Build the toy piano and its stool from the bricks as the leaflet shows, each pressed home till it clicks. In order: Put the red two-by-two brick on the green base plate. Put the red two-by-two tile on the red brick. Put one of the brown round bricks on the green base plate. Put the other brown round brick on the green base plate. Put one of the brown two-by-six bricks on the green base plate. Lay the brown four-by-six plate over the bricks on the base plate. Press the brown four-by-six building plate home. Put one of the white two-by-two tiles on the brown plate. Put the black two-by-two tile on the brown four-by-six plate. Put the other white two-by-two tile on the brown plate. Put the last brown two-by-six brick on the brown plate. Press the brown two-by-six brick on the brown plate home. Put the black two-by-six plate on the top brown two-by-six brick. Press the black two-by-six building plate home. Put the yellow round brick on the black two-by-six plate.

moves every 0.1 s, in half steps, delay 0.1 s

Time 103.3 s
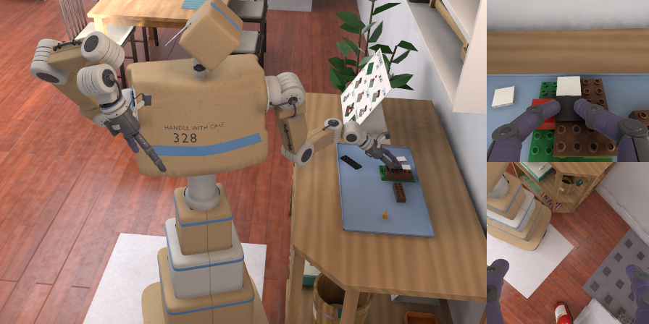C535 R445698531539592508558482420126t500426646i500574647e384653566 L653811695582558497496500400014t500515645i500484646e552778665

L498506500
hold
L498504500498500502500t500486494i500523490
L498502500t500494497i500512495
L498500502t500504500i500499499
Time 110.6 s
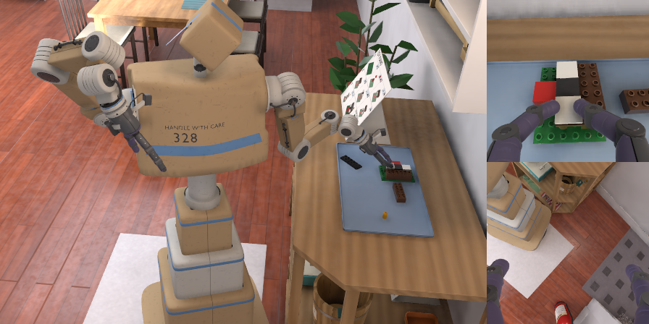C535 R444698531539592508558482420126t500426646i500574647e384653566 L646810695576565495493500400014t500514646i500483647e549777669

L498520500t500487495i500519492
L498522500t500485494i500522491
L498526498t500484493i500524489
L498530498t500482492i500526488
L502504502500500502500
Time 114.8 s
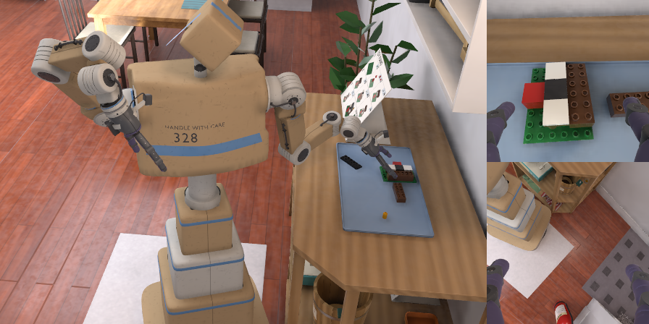C535 R445698531539592508558482420126t500426646i500574647e384653566 L647808688574567495494500400124t500571646i500431647e549779665

L508494406498498508500
L508508410498498508500t500499500
L505524424500500508500
L502536452
L499538480
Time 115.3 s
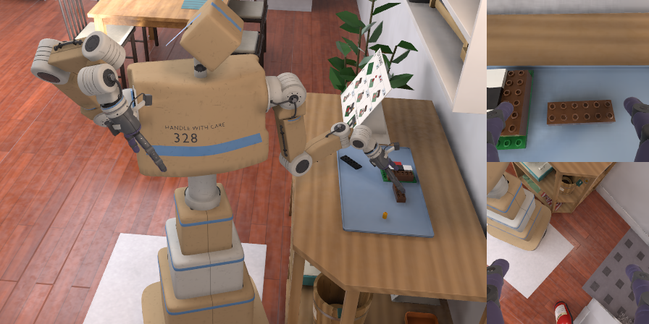C535 R445698531539592508558482420126t500426646i500574647e384653566 L648808664569572496495499400125t500571646i500430647e549781652

L498526496
L498510500
hold
L498502502
Lt500494500i500506500
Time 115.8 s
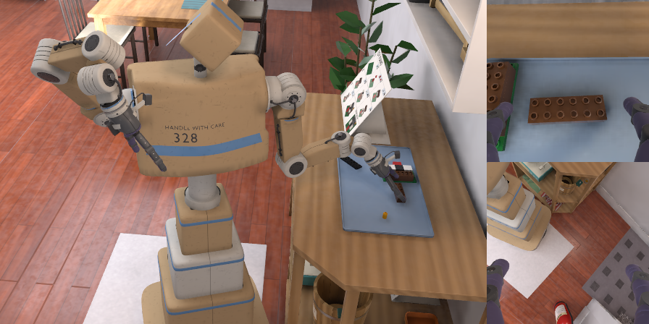C535 R445698531539592508558482420126t500426646i500574647e384653566 L648813662569573496495499400124t500571646i500430647e545782652

L502504502500498498500t500493501i500505501
L504510504t500487503i500520504
L502520504500498498500t500498500i500504500
L500526502
L498522500t500503498i500497498
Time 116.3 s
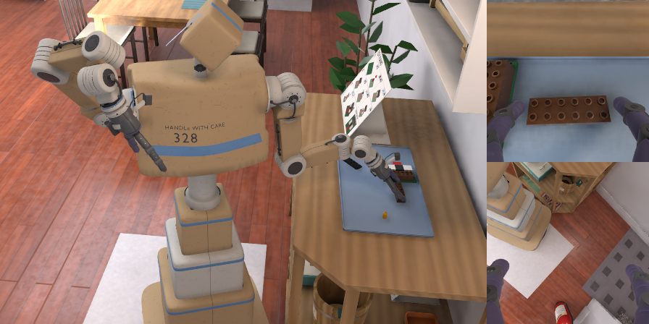C535 R445698531539592508558482420126t500426646i500574647e384653566 L649816662569572497496499400102t500561648i500442649e545782652

L498512500t500499499
L498506502t500497500i500506500
Lt500483501i500525500
Lt500499500i500498500
L498502500i500492499
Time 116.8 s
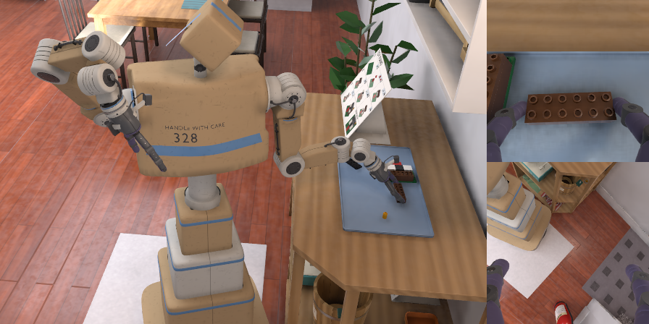C535 R445698531539592508558482420126t500426646i500574647e384653566 L649818662570572497496499400091t500557647i500449648e544782652

Lt500499500i500505500
Lt500484500i500528498
Lt500471499i500545493
Lt500491500i500506500
Lt500479499i500524498
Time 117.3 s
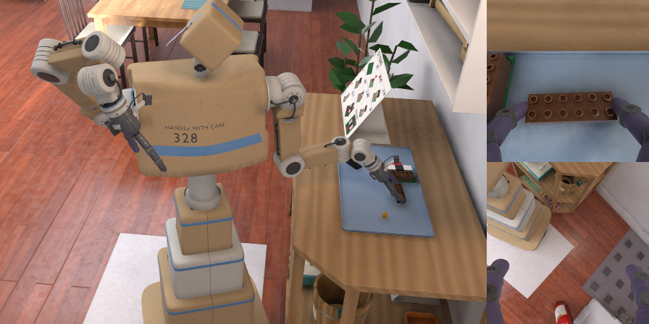C535 R445698531539592508558482420126t500426646i500574647e384653566 L649818662570572497496499400089t500556647i500450647e543782652

Lt500467497i500542493
Lt500467496i500547490
Lt500465495i500549489
hold
Li500550489
Li500549490
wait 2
L500478504500494500500
L500458508500488500500
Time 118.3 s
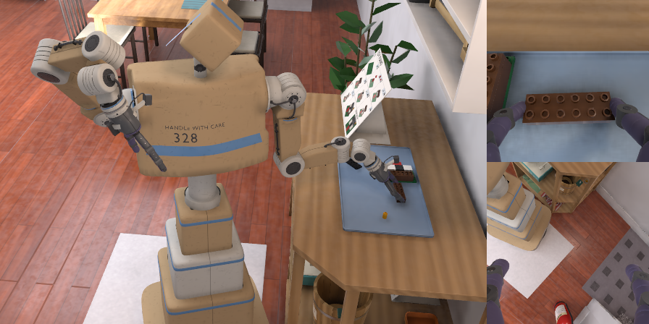C535 R445698531539592508558482420126t500426646i500574647e384653566 L649818662570572497496499400088t500553646i500448647e543782652

L503456512500476500500
L507466516500466500500
L507476516500462500500
L505482518500460500500e518484579
L503488518500460500500
